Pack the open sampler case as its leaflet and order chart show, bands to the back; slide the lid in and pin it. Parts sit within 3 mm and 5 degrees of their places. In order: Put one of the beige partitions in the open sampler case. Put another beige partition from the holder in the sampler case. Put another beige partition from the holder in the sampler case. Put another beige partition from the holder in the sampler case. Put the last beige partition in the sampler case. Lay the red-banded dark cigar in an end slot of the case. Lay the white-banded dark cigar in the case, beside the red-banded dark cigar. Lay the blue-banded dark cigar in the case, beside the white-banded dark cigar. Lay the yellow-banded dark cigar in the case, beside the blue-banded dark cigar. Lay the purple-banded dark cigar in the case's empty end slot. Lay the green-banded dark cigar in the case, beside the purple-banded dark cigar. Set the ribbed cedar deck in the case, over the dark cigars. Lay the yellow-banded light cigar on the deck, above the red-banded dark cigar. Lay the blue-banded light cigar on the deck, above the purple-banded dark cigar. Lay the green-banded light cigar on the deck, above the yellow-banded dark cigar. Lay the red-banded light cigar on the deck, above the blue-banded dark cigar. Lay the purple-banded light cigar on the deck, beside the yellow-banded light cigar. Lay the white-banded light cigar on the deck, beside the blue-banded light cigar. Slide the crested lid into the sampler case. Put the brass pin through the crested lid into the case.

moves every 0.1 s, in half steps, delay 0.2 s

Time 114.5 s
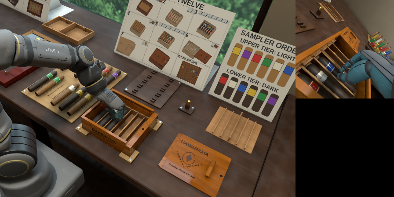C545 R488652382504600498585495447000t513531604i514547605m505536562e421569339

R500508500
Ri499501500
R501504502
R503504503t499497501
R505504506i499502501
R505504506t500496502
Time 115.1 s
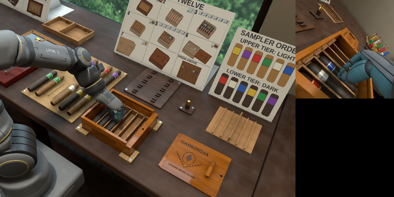C545 R488653382506600496585492447000t513534604i514546605m505537562e422569340

R507504506t500495502
R505504506t501495502i499503501
hold
Rt503494501
hold
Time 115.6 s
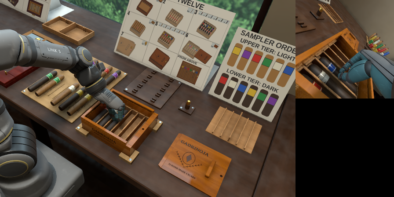C545 R489653382506600496585492447000t511533604i514546605m505536562e424569340

Ri499504500
Rt503493502
Rt504493502i499505501
R505504506
R504504507
R506504508t504492502i499505501
Rt504492502i499506501
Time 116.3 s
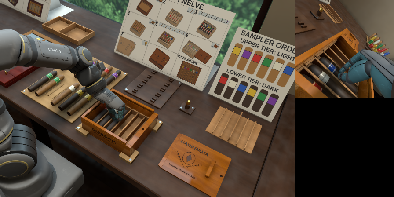C545 R489653383506600496585492447000t512533604i514546605m505537562e424569340

hold
R503504505t504492502i499506502
hold
Rt503491502
Ri499507502
hold
R505506506t502490502
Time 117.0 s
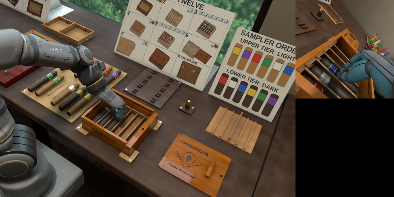C545 R489653383506600496585492447000t514533604i514546605m505537562e425569341

R506506508
hold
R505506510t502490502
R506506508i499508501
R505506510t502489502
R506506508
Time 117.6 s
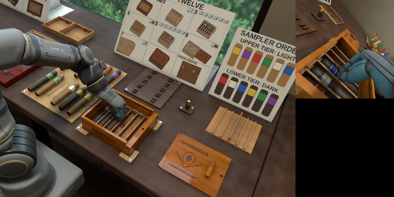C545 R489653384506600496585492447000t513533604i514546605m505537562e426569341

R506506508i498508502
Ri498508502
hold
Ri498509502
R503506505t501489502
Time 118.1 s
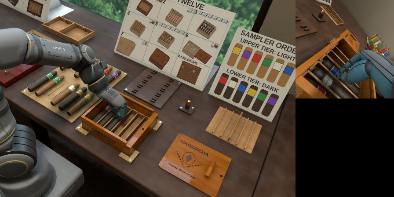C545 R490653385506600496585492447000t513532604i514546605m505537562e427569341

hold
Ri498509503
Rt501500501i500499501
Rt500502501i500496500
R503506503t500502501
R503504503t500503500
Rt501504499i501493498
Rt501508497i502488496m500500498
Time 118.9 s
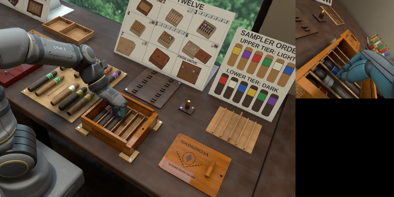C545 R490653385506600496585492447000t512534605i514545606m505537562e427569342

Rt501509497m500500497
Rt501507498i501491497
Rm500500497
hold
Rm500500497
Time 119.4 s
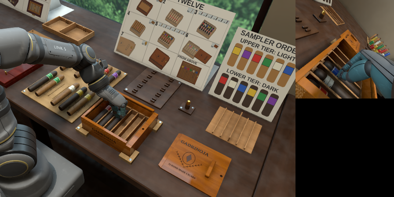C545 R490653386506600496585492447000t512534605i514542605m505537560e428569342

hold
Rm500500498
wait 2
R503504503
R505504506
R507504506
R507502506
R505490506
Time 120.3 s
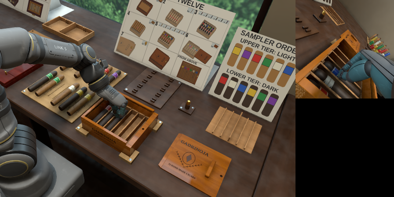C545 R490653386506600496585492447000t511534605i514542605m505537555e428569342

R503480503
R503480503i501494498
R502486501
Rm500500501
Ri501493498
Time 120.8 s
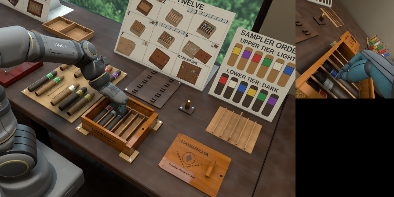C545 R491650387506600496585493447000t512534605i514542605m505537555e428569342

hold
Rt501509497i501493497
Rt502509497i502491497m500501498
Rt502505498i501495498
R499482502t501504498i501496498m500500499
R495456503m500500501
R473440515m500499502
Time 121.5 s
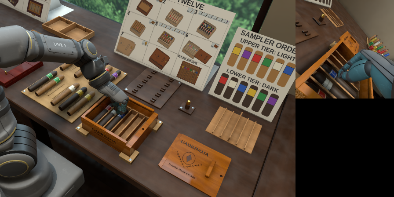C545 R491650387506600496585493447000t512534604i515542605m505538555e427569341

R441440531501500502500i501496499
R412456545t501501500i500499500m500500502
R397474553501500504500t501493500i499507501m500500504
R390492555503500505500t500486500i498515500m500500505
R387506556t500486500i498515500m500500505
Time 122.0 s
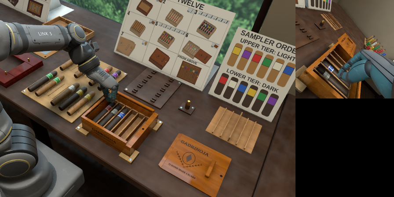C545 R481640392506600497585493447000t512534604i515544606m505537557e421569339

R387520556503500505500
R390532555t500496500i499504500
R407544548503500505500
R429552537503500505500
R455546524
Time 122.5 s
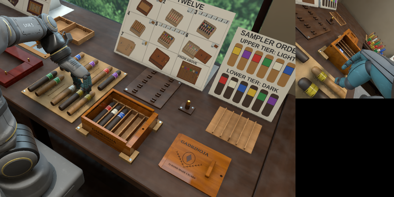C545 R458642403504600498585496447015t512520604i513559606m505537563e425569341

R478528512
hold
hold
hold
hold
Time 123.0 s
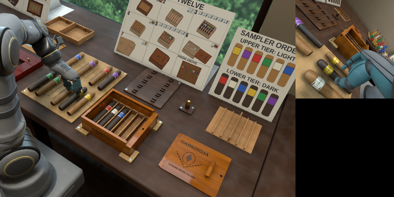C545 R450649407502600499585498447016t512520604i512559606m505537563e435570348

R501518498t500501500
R501534496499502502500
R501542496
R501536498t500502500i500496500
R502524501500500500500t500504500i500494500
R502512501500498500500i500494500
